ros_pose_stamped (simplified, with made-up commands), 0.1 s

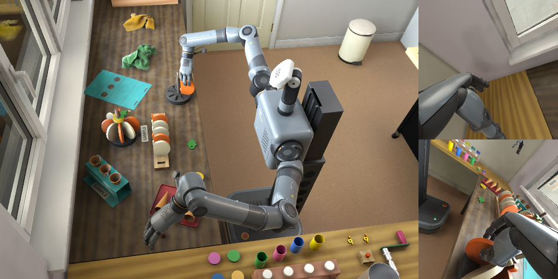R 394 -555 131, -1 2 -100, 35 94 2, 21, tips 17 28 124, 25 65 125, 6 65 125, -13 42 63. L 603 452 426, 0 0 -100, -91 -42 0, 96, tips 17 13 122, 29 -106 123, 6 -107 125, -18 -107 121. Base. Camera 566 969 1541, -12 -61 -78, -99 16 3
right_pose: {position: {x: 0.3940, y: -0.5552, z: 0.1313}, orientation: {x: -0.179, y: -0.984, z: -0.012, w: 0.006}}
right_gripper: {position: 0.0206}
right_thumb: {thumb_x: 0.0169, thumb_y: 0.0281, thumb_z: 0.1235}
right_index: {index_x: 0.0252, index_y: 0.0653, index_z: 0.1250}
right_middle: {middle_x: 0.0056, middle_y: 0.0651, middle_z: 0.1248}
right_ring: {ring_x: -0.0133, ring_y: 0.0417, ring_z: 0.0627}
left_pose: {position: {x: 0.6033, y: 0.4516, z: 0.4259}, orientation: {x: -0.842, y: 0.539, z: -0.001, w: 0.002}}
left_gripper: {position: 0.0960}
left_thumb: {thumb_x: 0.0169, thumb_y: 0.0126, thumb_z: 0.1220}
left_index: {index_x: 0.0291, index_y: -0.1060, index_z: 0.1235}
left_middle: {middle_x: 0.0056, middle_y: -0.1069, middle_z: 0.1246}
left_ring: {ring_x: -0.0180, ring_y: -0.1070, ring_z: 0.1210}
base: {forward: 0.0000, left: 0.0000, turn_left: 0.000}

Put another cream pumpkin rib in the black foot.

right_pose: {position: {x: 0.3935, y: -0.5560, z: 0.1452}, orientation: {x: -0.179, y: -0.984, z: -0.012, w: 0.006}}
right_thumb: {thumb_x: 0.0169, thumb_y: 0.0279, thumb_z: 0.1235}
right_index: {index_x: 0.0255, index_y: 0.0655, index_z: 0.1250}
right_middle: {middle_x: 0.0056, middle_y: 0.0655, middle_z: 0.1248}
right_ring: {ring_x: -0.0134, ring_y: 0.0408, ring_z: 0.0660}
left_pose: {position: {x: 0.6033, y: 0.4518, z: 0.4257}, orientation: {x: -0.842, y: 0.539, z: -0.001, w: 0.001}}
